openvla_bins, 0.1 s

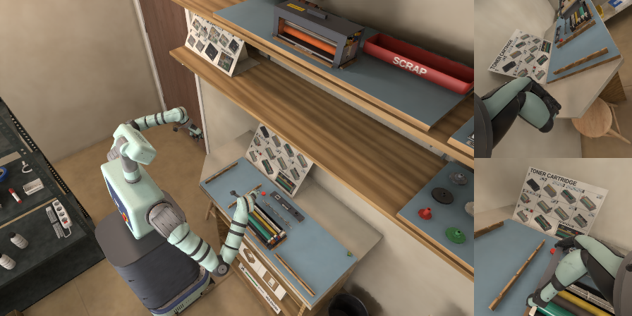R 55 205 1547, -29 29 91, 78 -48 40, 81, tips 14 -17 100, 18 94 101, 4 93 104. L -237 -106 1812, 3 67 74, -96 -19 21, 0, tips 18 -37 68, 14 -40 105, 5 -36 63. Base. Camera 1418, -3 -67 -74

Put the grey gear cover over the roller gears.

127 127 128 128 128 128 255 128 128 128 128 128 128 128 128 128 127 128 129 128 128 128 0 128 128 128 128 128 128 128 128 128 128 120 128
